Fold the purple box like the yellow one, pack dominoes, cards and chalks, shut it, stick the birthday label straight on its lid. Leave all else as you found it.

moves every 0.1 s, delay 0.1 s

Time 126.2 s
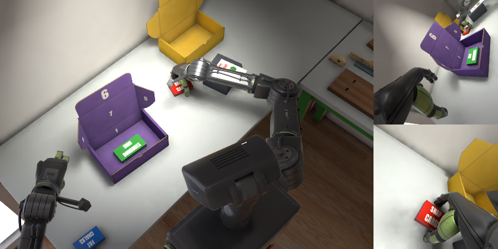C558 R496808484500600500451500587080t515499625i524594625m506594625r490541566l478539560e580757436 L408761365477593527492526404076t515499625i524408625m506408625r490460566l479461560e412734255

Rt500504500i500495500m500495500
L501499500
Ri500496500m500495500
Rt500503500i500495500m500495500
Rt500503500m500495500
Rt500503500i500495500m500495500
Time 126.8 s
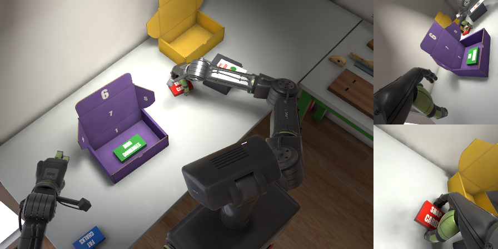C558 R496808484500600500451500587069t515504625i524587625m506589625r490541566l478539560e580757436 L408761366477593527492526404076t515499625i524408625m506408625r490460566l479461560e412734256

Rt500503500i500495500m500495500
Rt500504500i500495500m500495500
Ri500495500m500495500
Rt500504500i500495500m500495500
Rt500504500i500495500m500495500
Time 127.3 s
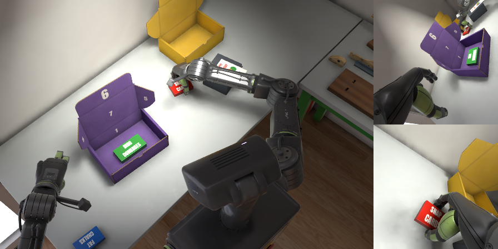C558 R496808484500600500451500587058t515508625i524581626m506581625r490541566l478539560e580757436 L408761366477593527492526404076t515499625i524408625m506408625r490460566l479461560e412734256

R501500499t500504500i500495500m500495500
Rt500502500i500499500m500499500l500500499
Rt500507500i500497500m500498500r500500499l501500498
Rt501513499i499495499m500496499r500500497l501500497
Rt501514499i499494499m500495499
Rt501514499i499492499m500493499r500500497l501500497
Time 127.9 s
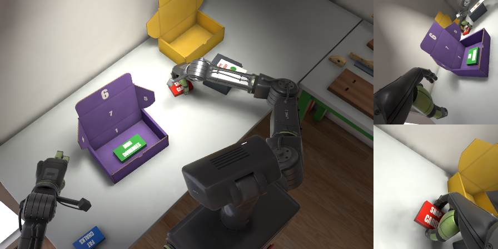C558 R496808484500600500451500587054t515510625i524579625m506579625r490541564l479539558e580757436 L408761366477593527492526404076t515499625i524408625m506408625r490460566l479461560e412734256

Rr500500497
Rl501501498
Rr500501497l500500498
hold
R501499500r500501497l500500498
R501495500
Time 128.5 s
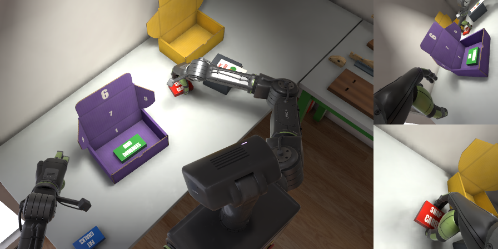C558 R496808484500600500451500587053t515510625i524578625m506578625r490541559l479539554e580757436 L408761366477593527492526404076t515499625i524408625m506408625r490460566l479461560e412734256

R501488500
R500476499t500514499m500493498r500501498l500501499
R500465499
R501455499e500482504
R499448498r500501499l500501499e496479505
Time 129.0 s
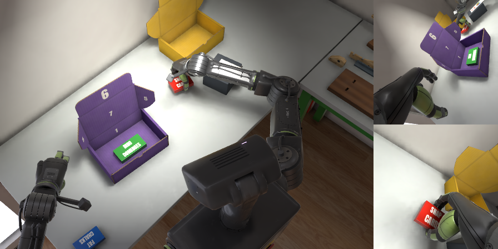C558 R496799484500600500451500587053t515510625i523578625m506578625r490542556l478540552e581754436 L408761366477593527492526404076t515499625i524408625m506408625r490460566l479461560e412734256

R488452491500499500500e488482505
R477463481500497500500
R476480468500497500500
R483493457500497500500
R501499451500497500500
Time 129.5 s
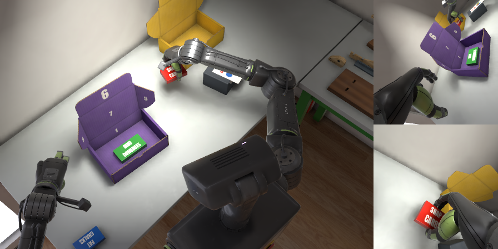C558 R488778476500600500449500586053t515510625i523578625m506578625r490543556l478541551e575747439 L408761366477593527492526404076t515499625i524408625m506408625r490460566l479461560e412734256

R518499450500497500500
R527499450499497500500
R526499450499497500500e526496496
R518499449499497500500
R506499449499496499500
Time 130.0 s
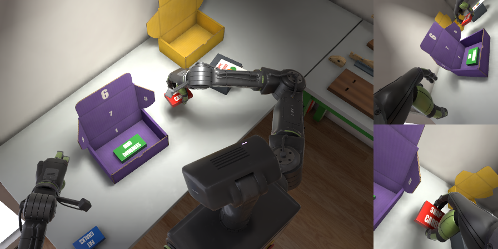C558 R496778447499600501444499583053t515510625i523578625m506578625r490543556l478541551e585747437 L408761366477593527492526404076t515499625i524408625m506408625r490460566l479461560e412734256

R484500456499496499500
R464500465499497499500
R453499472499497500500
R450498476500497500500
R450499477500497500500
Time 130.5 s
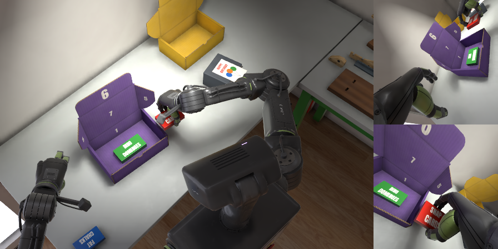C558 R481778427500600500439500579053t515510625i523578625m506578625r490543556l478541551e561749438 L408761366477593527492526404076t515499625i524408625m506408625r490460566l479461560e411734256

R451499477500497500500e447496492
R451499477500497501500
R453500478
R465508483
R478515489
